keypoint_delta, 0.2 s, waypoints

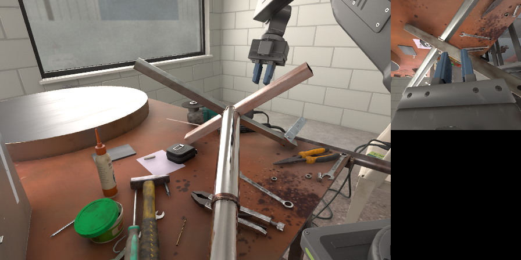R 184 137 657, -27 91 -31, 84 7 -53, 20. Camera 1133, -2 40 92, 100 4 0

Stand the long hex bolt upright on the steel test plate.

R551536501486488485484488482
